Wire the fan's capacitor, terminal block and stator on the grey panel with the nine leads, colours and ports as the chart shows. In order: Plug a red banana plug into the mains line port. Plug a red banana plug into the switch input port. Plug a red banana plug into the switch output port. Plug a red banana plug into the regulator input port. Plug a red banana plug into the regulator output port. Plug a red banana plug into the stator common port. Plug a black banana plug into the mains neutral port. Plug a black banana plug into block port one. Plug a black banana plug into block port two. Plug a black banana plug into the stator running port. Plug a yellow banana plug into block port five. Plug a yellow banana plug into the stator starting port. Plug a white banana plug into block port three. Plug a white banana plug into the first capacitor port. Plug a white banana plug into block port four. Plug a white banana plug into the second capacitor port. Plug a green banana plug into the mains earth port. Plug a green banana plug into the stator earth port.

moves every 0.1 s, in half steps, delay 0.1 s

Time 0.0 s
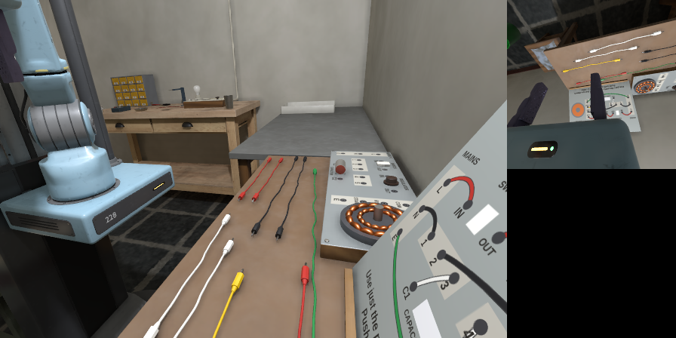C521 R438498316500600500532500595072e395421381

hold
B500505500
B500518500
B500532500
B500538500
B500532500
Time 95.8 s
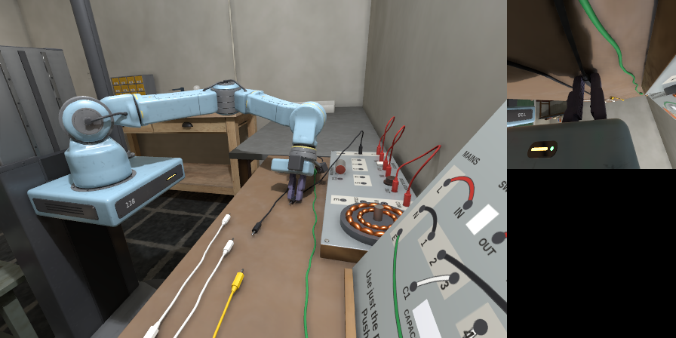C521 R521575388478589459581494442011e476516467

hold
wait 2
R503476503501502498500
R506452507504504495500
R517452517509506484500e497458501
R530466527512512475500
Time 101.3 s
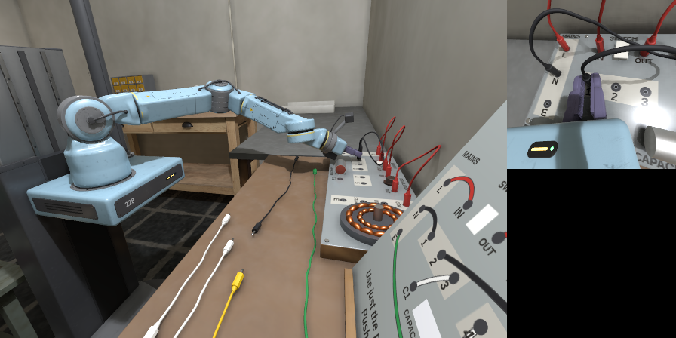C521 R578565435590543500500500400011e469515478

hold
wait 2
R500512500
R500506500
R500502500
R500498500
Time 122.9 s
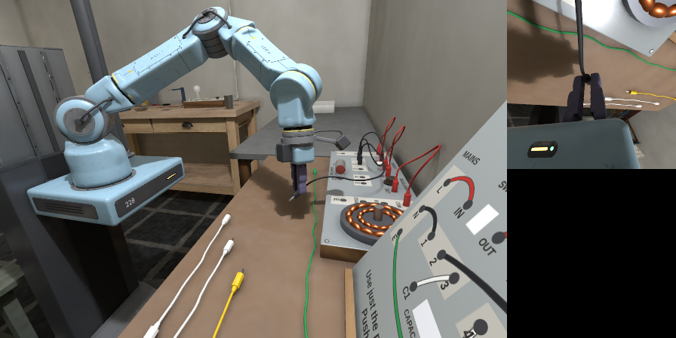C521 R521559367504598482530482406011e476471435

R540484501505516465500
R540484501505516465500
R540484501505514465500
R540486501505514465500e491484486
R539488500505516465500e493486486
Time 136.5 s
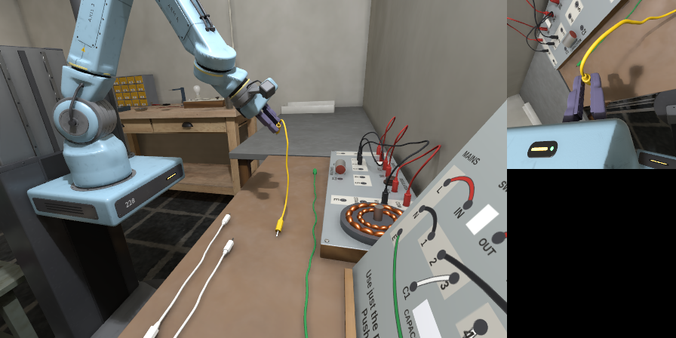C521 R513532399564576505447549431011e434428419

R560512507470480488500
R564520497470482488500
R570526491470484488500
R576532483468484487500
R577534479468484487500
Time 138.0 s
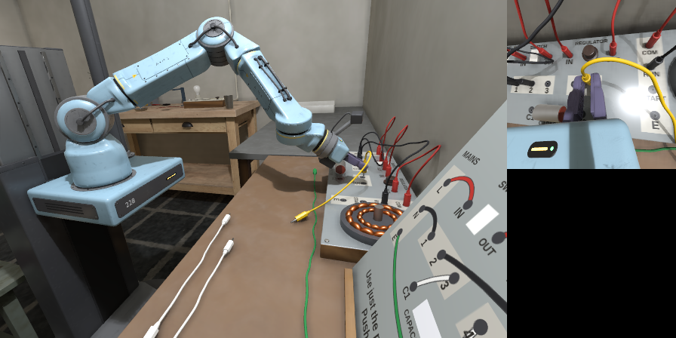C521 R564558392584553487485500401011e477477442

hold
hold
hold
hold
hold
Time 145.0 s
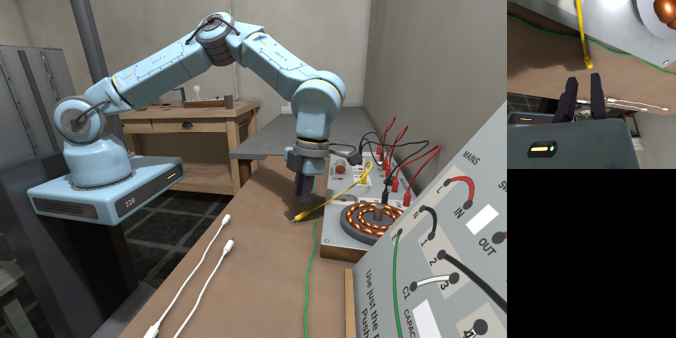C521 R521564366486599496530501405021e480478424

R500538496498504510500
R499532497498502506500
R497530501
R499526502
R499518502
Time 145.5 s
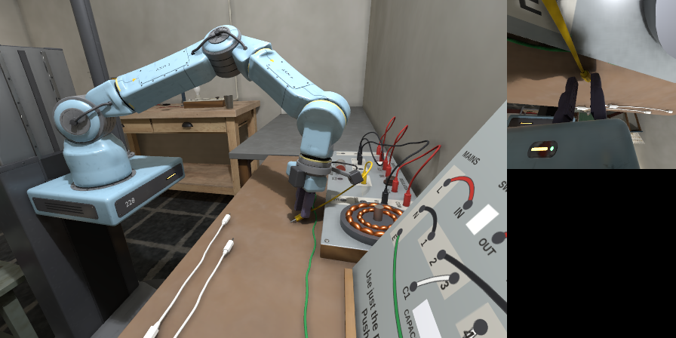C521 R520573366480598495528501404021e483485423

hold
hold
R500498500500500500479
R500500500
hold
R502502501
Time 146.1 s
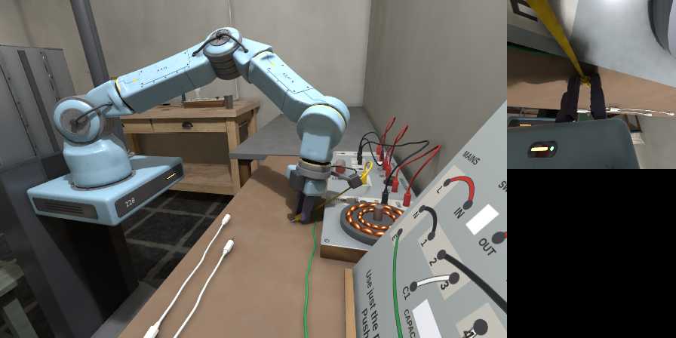C521 R520574366480598495528501404014e484486423

hold
hold
hold
hold
R502476501499502497500
R506452502499504491500
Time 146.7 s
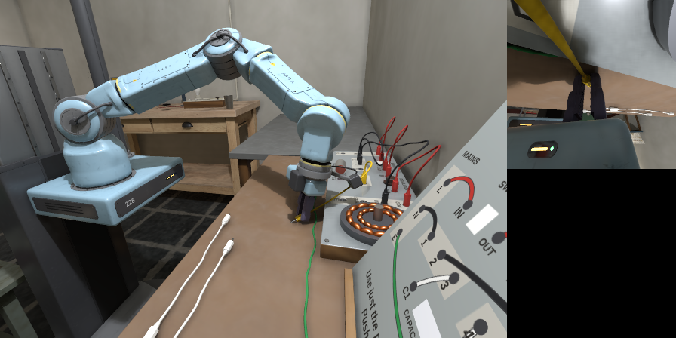C521 R521574366480598495528501404011e484486423

R512450503501508481500
R518462503500512472500
R523470503498514467500e481462516
R522474504499514465500e483466517
R522478504499514465500e482466512
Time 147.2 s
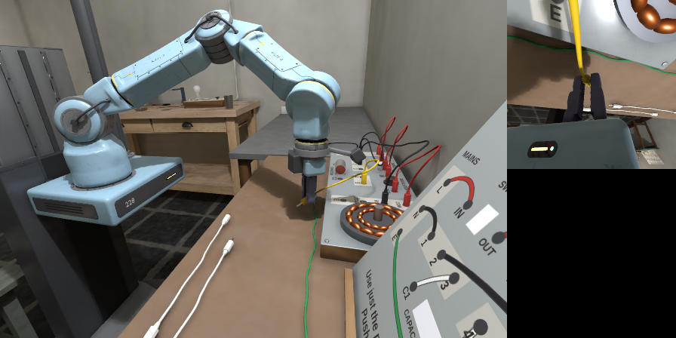C521 R525563367500600496518496402011e479475426

R525478503499514465500e480462507
R522478504499514465500e479464505
R522476504499514465500
R524476505499514465500
R526478506499514465500
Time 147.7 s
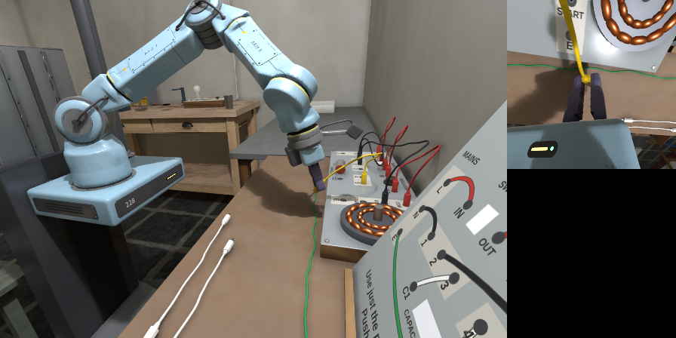C521 R531557368531595493503491400011e474466428

R526482504499514465500
R526482504499514465500
R526484504499514465500e494494509
R526488506499514465500e505510521
R529492507499514465500
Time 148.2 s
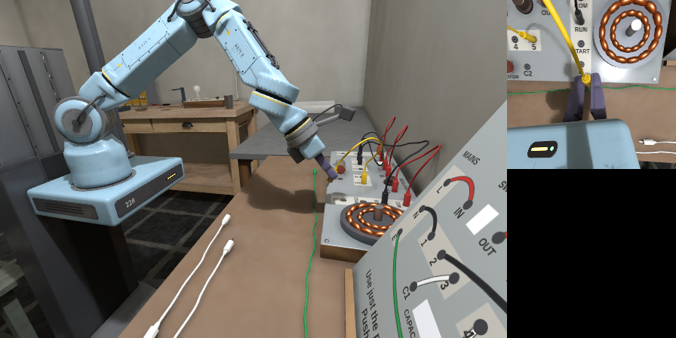C521 R538552369559579486486493401011e470460428

R531492504499514465500
R536494501499514465500
R541502499498514467500
R547524495499510476500
R547542491500506485500
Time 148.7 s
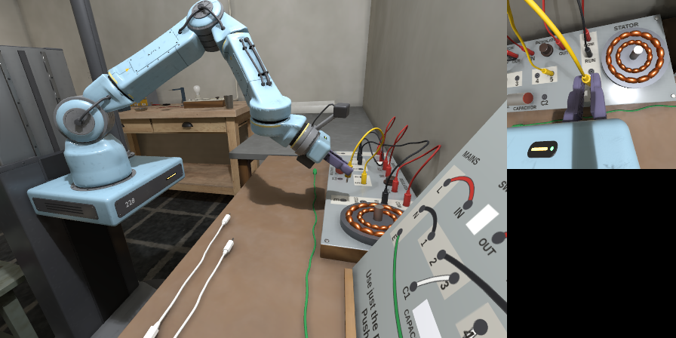C521 R547551370579557476471499404011e474469436

R532540491
R515528495
R503514499
R500508500
hold
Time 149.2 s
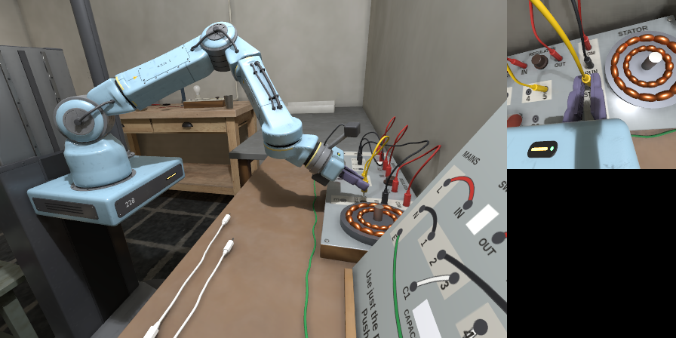C521 R555559369582551473469501405011e480481436

hold
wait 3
R503506499
R503510499498500499500
R500514500
R499514502
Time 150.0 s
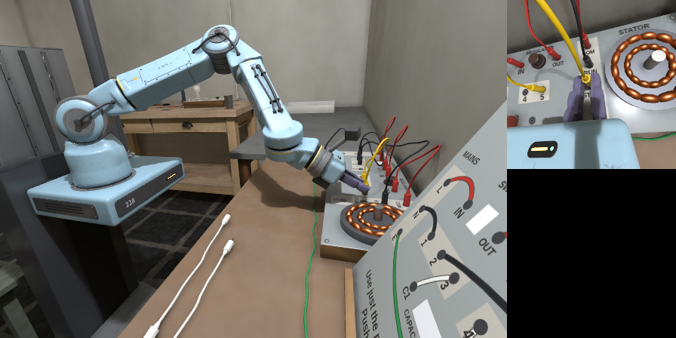C521 R555561369582551473469500405011e481482436

R500516500
R500516500
hold
R503508499
hold
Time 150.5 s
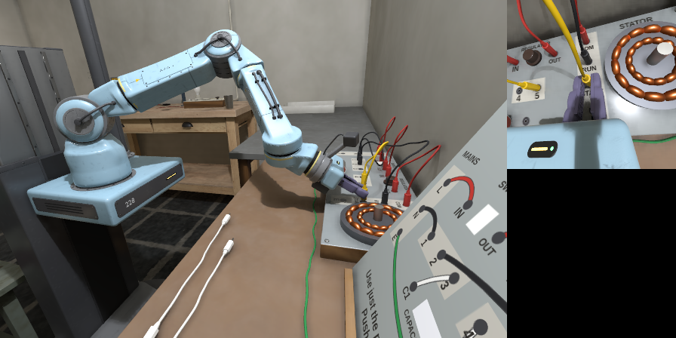C521 R555564369582551473469500405011e482485437

hold
R502512501
R502518501
R503524499
R503528499
R503522499
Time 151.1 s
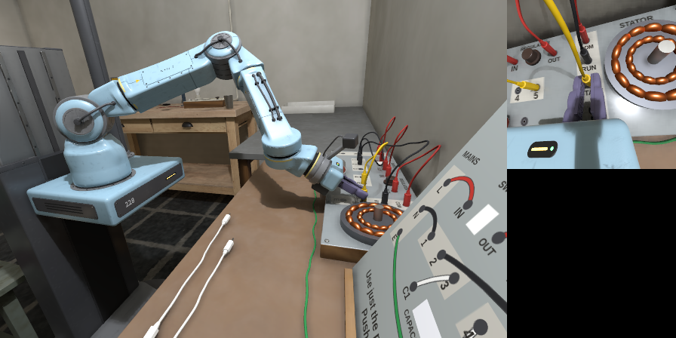C521 R555565369582550473469500405011e482487437

hold
hold
R502512501
R502504501
R502500501
R500498500
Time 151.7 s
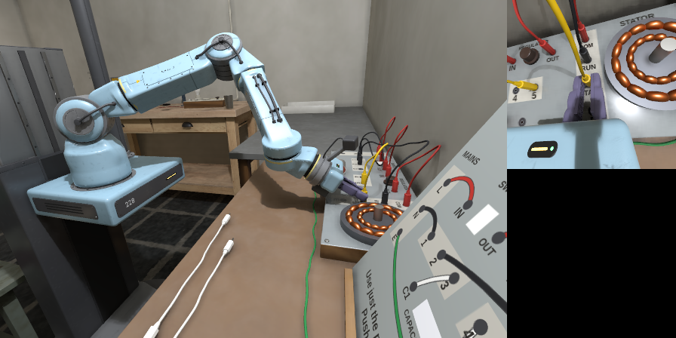C521 R555565369582550473469500405011e482487437

hold
hold
R500496500500500500510
hold
hold
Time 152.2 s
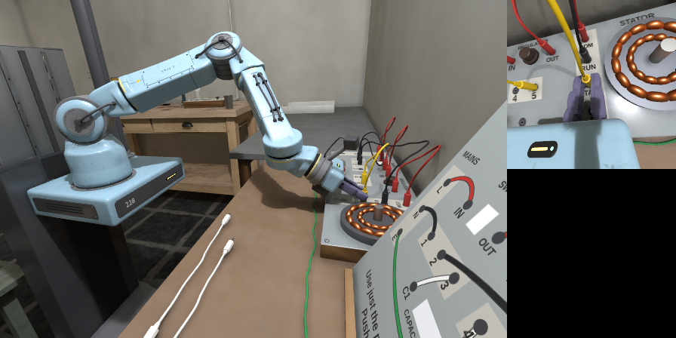C521 R555565368582551473469500405014e482486437

hold
R490494503502500501500
R474482507504500500500
R461472510510504502500
R461468512522508504500
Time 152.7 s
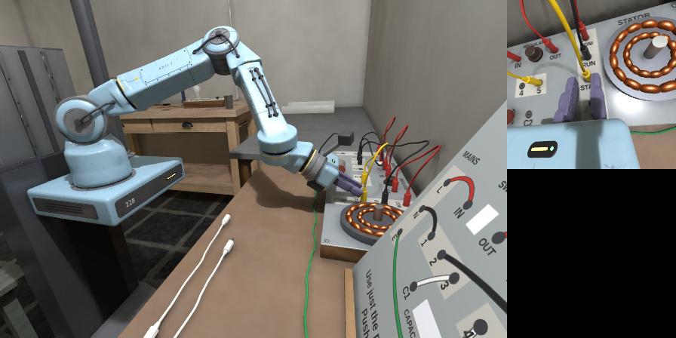C521 R551562369582552474468502405021e481483437

R464470514532512506500
R465472512534514507500
R466472515536514508500
R465476512534514507500
R465482508534514507500
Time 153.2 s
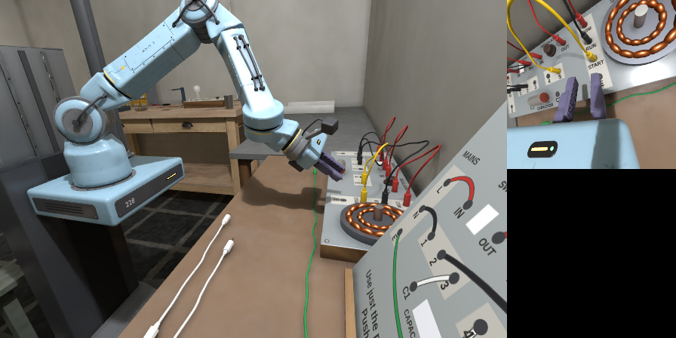C521 R541554373575563482456527414021e472463429

R463486507535516505500
R459490501535518505500
R459494501532516506500
R456500498532518506500
R455506495532520506500
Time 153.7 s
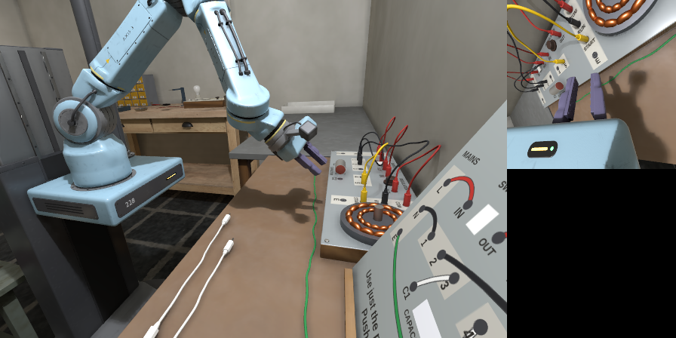C521 R530551374570571491442548434021e462450417

R454508492534520507500
R454508490531520508500
R454508490529520507500
R455510493529520509500
R454508492530522512500
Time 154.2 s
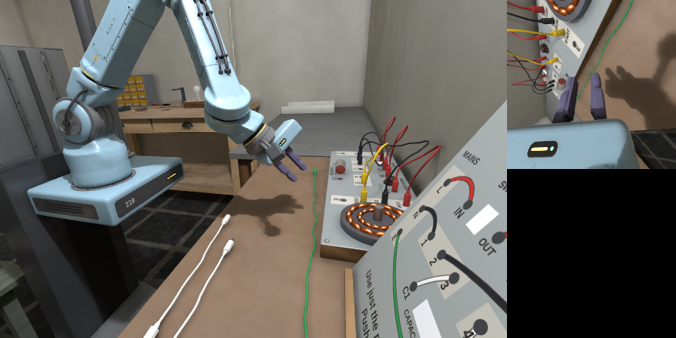C521 R517553372564577500428559464021e455444404

R454508492530522512500
R454508492530522512500
R455508493527520513500
R455508493527520513500e482496474
R455508493529520514500e486498475
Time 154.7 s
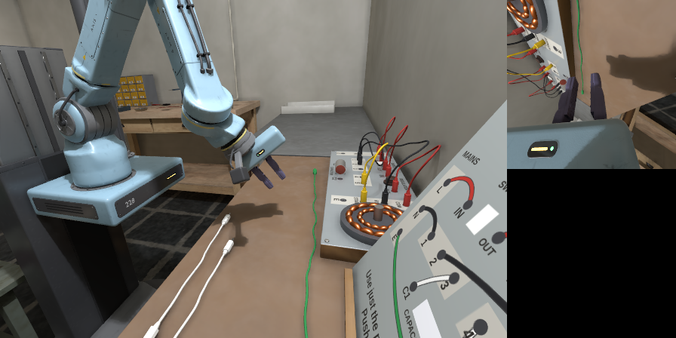C521 R505555370555583510417556496021e448441393

R454508492530520516500
R455508493528520517500
R455510493528520517500
R457510496530518516500
R457512494530518516500
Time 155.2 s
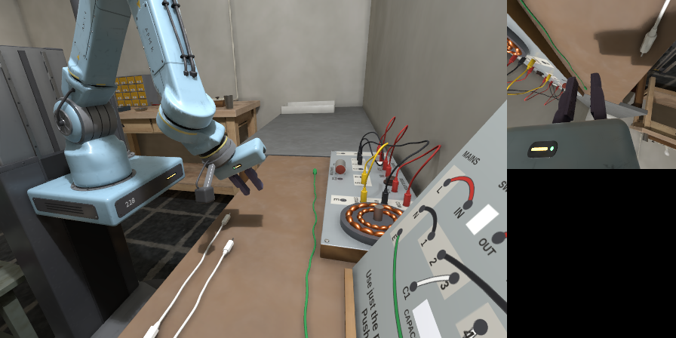C521 R492557368545586524412539526021e445441386

R459514495529516518500
R461516495529516518500
R463516496529516518500
R465518497530514516500
R468518498526512515500
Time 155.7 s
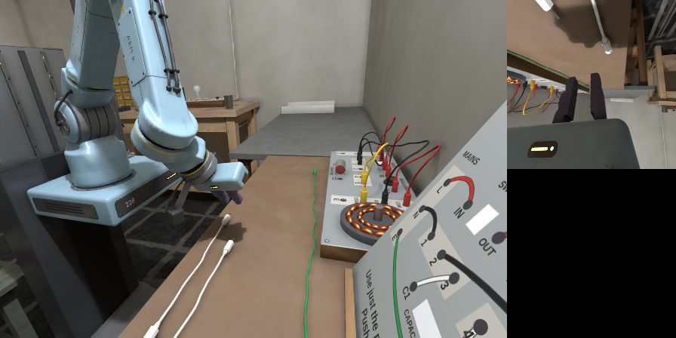C521 R481561367536584541413514547021e445444378

R475514497520508510500
R486508499512504507500
R494504500507504505500
R497502501504502501500
hold
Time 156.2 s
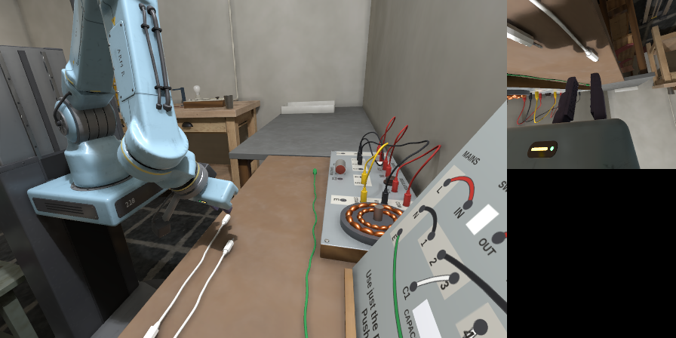C521 R476564366532580551416500554021e446449372

hold
R500500500
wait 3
R500502504500492500500
R501506509500484500500
R503508514500478500500
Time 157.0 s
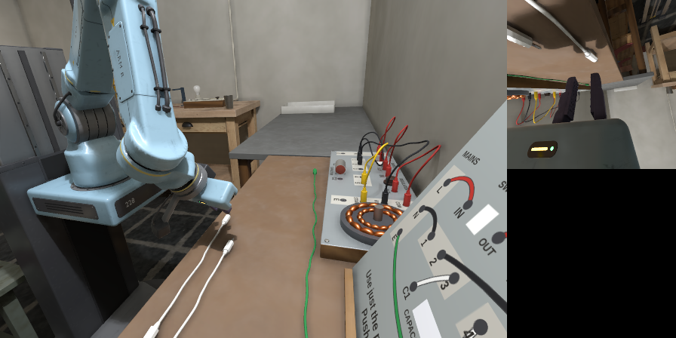C521 R476564367531580552414500552021e446449372

R503510519500472500500
R502512518499472502500
R502514516500476500500
R503522510500484500500
R502530505
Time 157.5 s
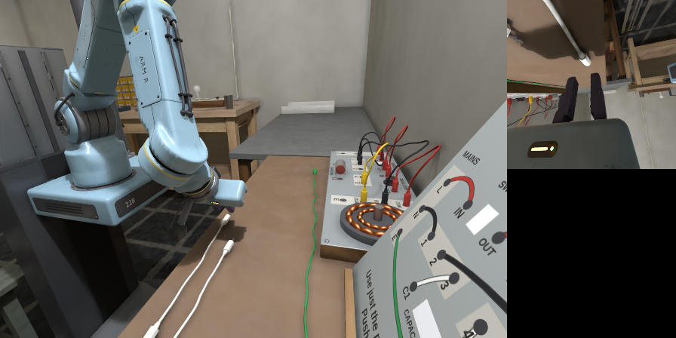C521 R477567371518580558405500531021e451452373

R502532501500496500500
R501530498
R503520499
hold
R500502500500502500479
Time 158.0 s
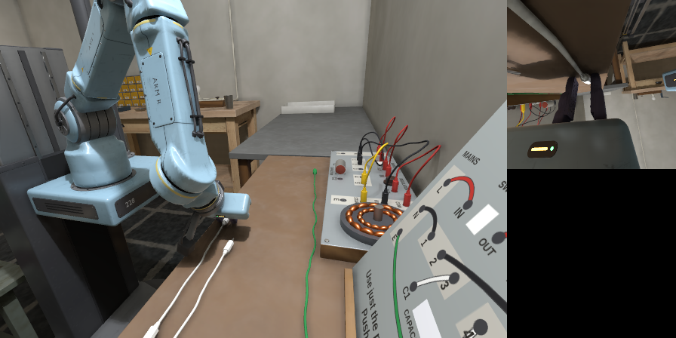C521 R477575371515580559403500526021e455458371

hold
hold
hold
hold
hold
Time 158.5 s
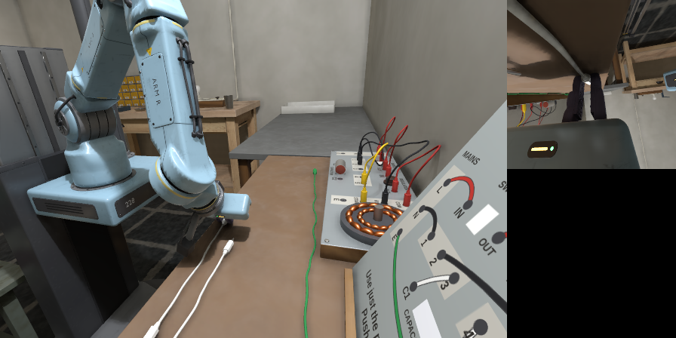C521 R477575371516579559404500527011e455458371

hold
hold
R503478503498500499500
R507456509495498496500
R515454527487492489500
R528464543479488483500
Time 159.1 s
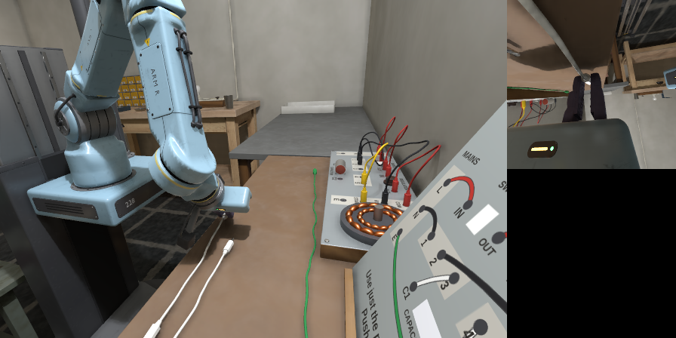C521 R478570372517580557404501526011e453454373

R536474555476486480500
R538478556475486477500
R538480556475484477500
R536480555475484477500
R536480555475484477500
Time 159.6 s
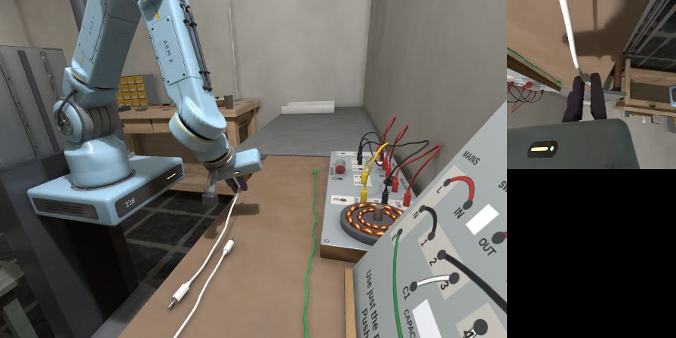C521 R487563386527587542404525511011e449443388

R537478553477484478500
R538478556476482480500
R537478558476482480500
R538478560476480480500
R539478559476480480500
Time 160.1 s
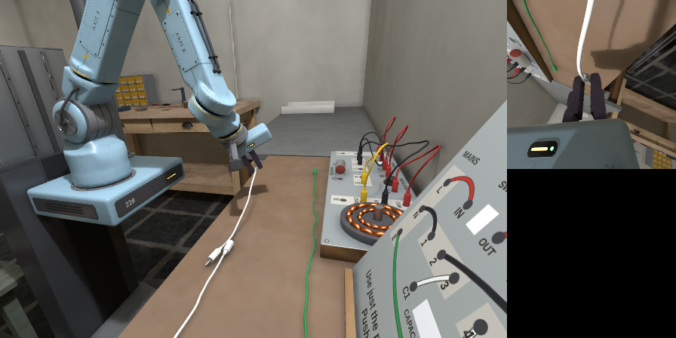C521 R497557402539588527411544487011e446437401

R541478559475478481500
R541478555474478483500
R543480549474480483500
R545482544474480483500
R549486539474478485500
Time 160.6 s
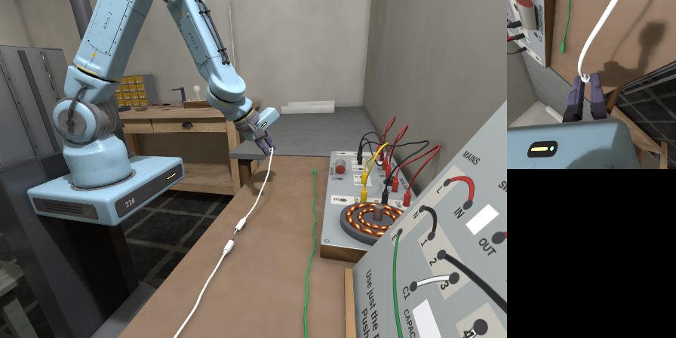C521 R508551417550585515425552459011e445435419

R552488531473478487500
R556490522471480486500
R560490517471480486500
R560494511470482488500
R564496502470482490500
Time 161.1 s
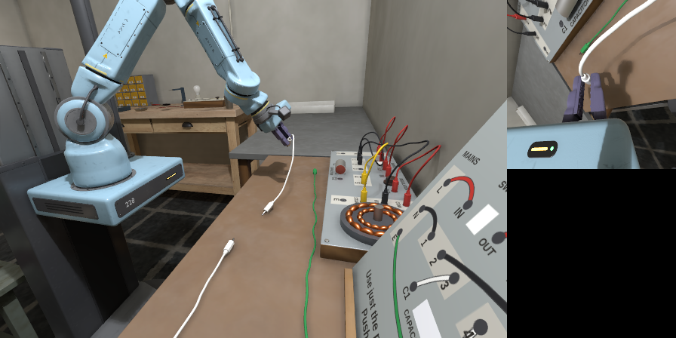C521 R523548425559580504443546432011e448439437

R569498495470482490500
R572502488470484490500
R572502486468484487500
R574504482467484487500
R575504478468486489500
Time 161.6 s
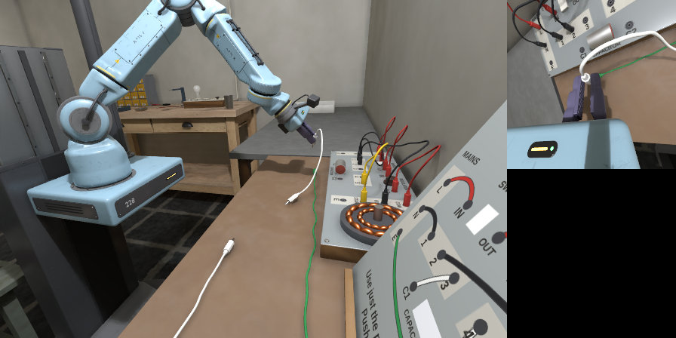C521 R542548424567573492459528413011e456451451

R576504476468488489500
R578508477468488487500
R580518478470488488500
R571534479480492492500
R557546482
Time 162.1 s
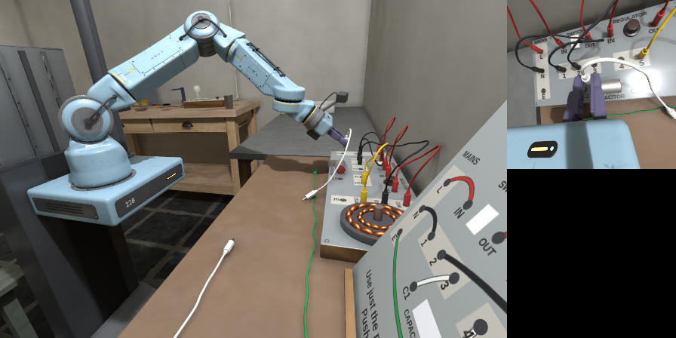C521 R563550418576562481473504404011e466471461

R532542489
R511528494
R501516496
R501508496500500500500
R501504498
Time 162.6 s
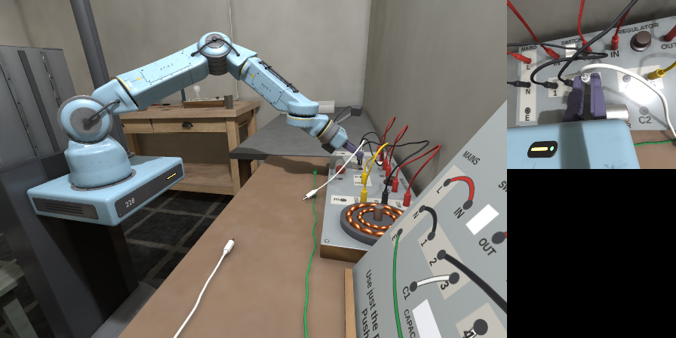C521 R572559416578560480474501403011e473483460

hold
hold
hold
hold
hold
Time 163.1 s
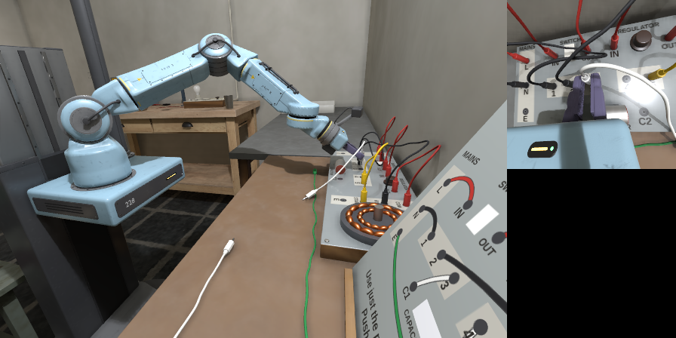C521 R572559416578560480474501403011e473483460

hold
hold
hold
hold
hold
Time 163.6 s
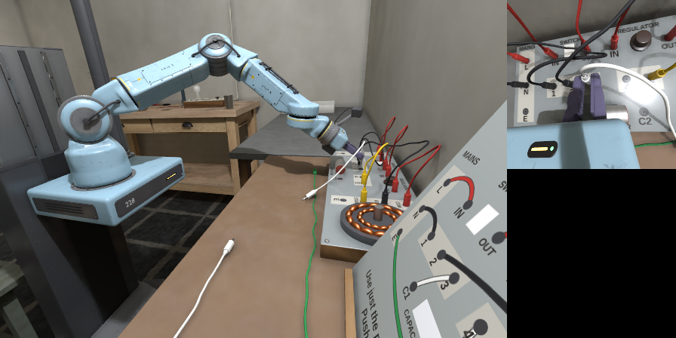C521 R572559416578560480474501403011e473483460

hold
hold
hold
hold
hold
